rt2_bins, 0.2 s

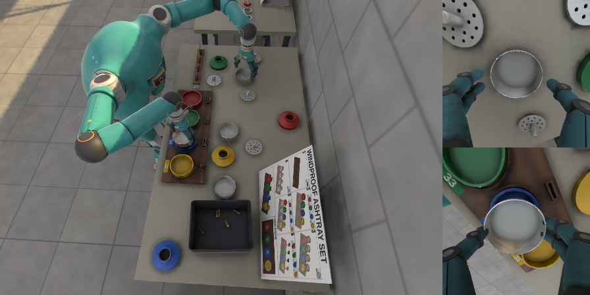R 362 -235 93, 1 0 -100, 97 -26 1, 83, tips 0 -53 146, 12 48 146, -12 47 146. L 513 261 58, 0 0 -100, -91 43 0, 98, tips 0 57 145, 12 -57 146, -12 -58 146. Base. Camera 701 -698 992, -16 45 -88, 95 31 -1

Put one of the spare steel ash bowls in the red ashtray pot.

0 129 132 122 128 128 128 117 128 128 128 128 128 128 128 128 128 128 128 115 128 128 128 94 128 128 128 128 133 128 128 132 128 128 128 128
